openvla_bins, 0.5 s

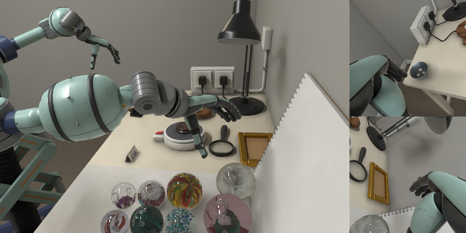R 102 44 631, 55 78 29, 56 -61 56, 96, tips 15 -17 120, 21 111 121, 4 111 123, -12 112 119. L -305 -230 1166, 6 89 45, -83 30 -48, 96, tips 15 12 123, 21 -106 124, 4 -106 125, -13 -107 122. Camera 509, -6 -89 -45

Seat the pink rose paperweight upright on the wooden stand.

130 159 144 128 128 128 255 128 128 128 128 128 128 128 128 128 128 128 128 130 159 144 128 128 128 255 128 128 128 128 128 128 128 128 128 128 128 128
